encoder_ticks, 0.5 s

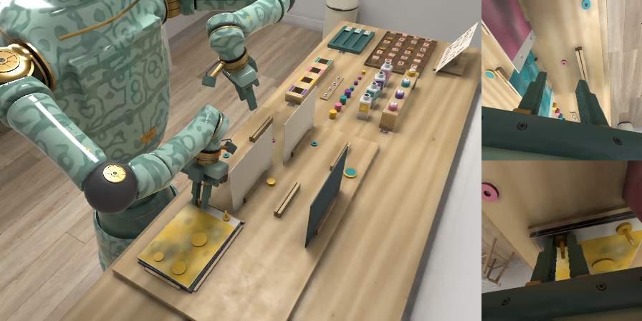R joints 77 14 -98 104 115 -129 49, 371 -77 50, 0 -35 -94, 100 0 0, 16. L joints 93 37 -84 130 136 -138 25, 373 165 210, 12 23 -97, -87 50 1, 41. Torso joints 326. Base. Camera 820 -576 813, -39 61 -69, 86 52 -3
2924,2208,933,3227,3355,575,2608,16,3111,2468,1087,3530,3590,474,2327,41,326,0,0,2048

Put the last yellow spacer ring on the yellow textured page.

2923,2209,933,3227,3354,575,2608,28,3110,2468,1087,3530,3590,474,2327,41,326,0,0,2048
